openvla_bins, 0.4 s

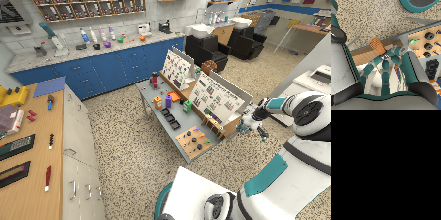R 529 139 755, 0 64 77, -73 -53 44, 93, tips 0 -119 127, 17 -3 144, 13 18 147, -14 18 146, -18 -3 144. Base. Head 25 50. Camera 905, 0 -64 -77

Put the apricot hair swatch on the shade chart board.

123 127 127 128 129 127 150 128 128 128 128 128 128 128 128 128 128 128 128 128 128 128 143 109 128 128 128
